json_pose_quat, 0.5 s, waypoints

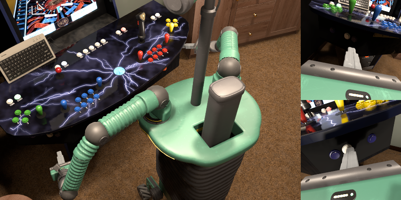R 666 -339 917, 74 63 -26, 65 -76 0, 0. L 200 660 946, 96 -9 -26, -9 -100 0, 0. Base. Camera -775 666 2280, 60 -31 -74, -47 -88 -1
{"right": {"position": [0.666, -0.339, 0.917], "rotation": [0.209, -0.745, -0.275, -0.571], "gripper": 0.000}, "left": {"position": [0.200, 0.660, 0.946], "rotation": [0.028, 0.791, -0.038, 0.609], "gripper": 0.000}, "base": [0.000, 0.000, 0.000]}

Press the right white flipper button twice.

{"right": {"position": [0.629, -0.369, 0.924], "rotation": [0.210, -0.745, -0.275, -0.570]}, "left": {"position": [0.200, 0.659, 0.946]}}
